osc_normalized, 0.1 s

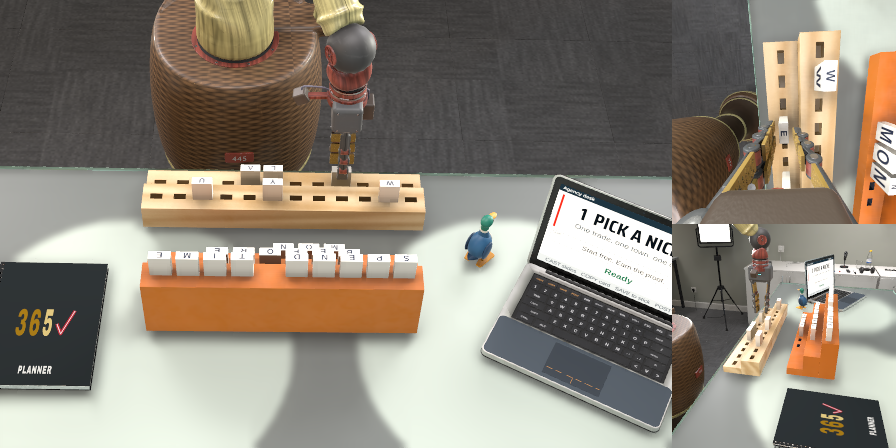R 436 189 84, 0 0 -100, 100 -6 0, 28. Camera 1821 -1 1590, -63 9 -77, 8 100 4

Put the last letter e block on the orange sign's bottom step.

[0.002, -0.001, -0.033, -0.005, -0.004, 0.000, 0.65]
